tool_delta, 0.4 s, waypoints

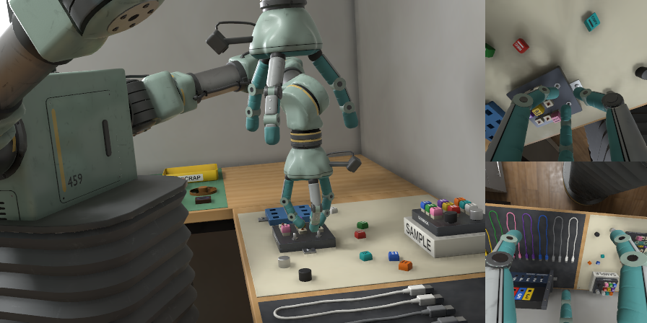R 58 88 726, 0 100 0, 37 0 93, 142, tips 0 -82 147, 71 41 147, -71 41 147. L 107 318 1033, -1 100 0, 12 0 -99, 27, tips 0 22 147, 18 -11 147, -18 -11 147. Base. Camera 374, -2 18 98, 100 9 0

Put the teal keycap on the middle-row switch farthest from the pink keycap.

R500500500500500500500 L577592528500501482502i501499500m499500500 B500500500
